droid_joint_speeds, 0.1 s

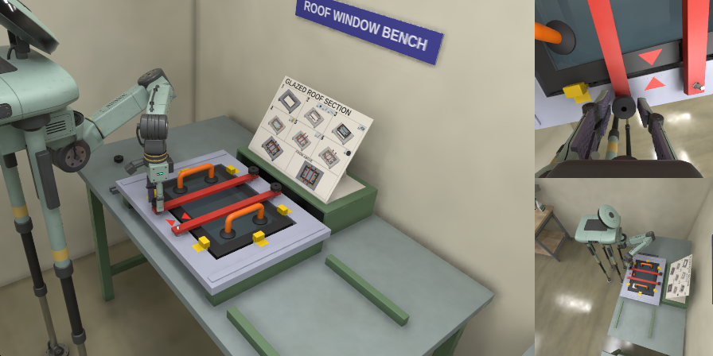R joints -6 109 69 133 -119 -92 -109, 354 -288 133, 0 0 -100, -36 -93 0, 43. Torso joints 603. Base. Camera -286 -1256 953, 64 55 -53, 69 -72 8

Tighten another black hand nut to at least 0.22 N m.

[-0.10, 0.21, 0.03, 0.06, -0.05, 0.18, -2.00, 0.64, -0.003, 0.000, 0.000, 0.00]
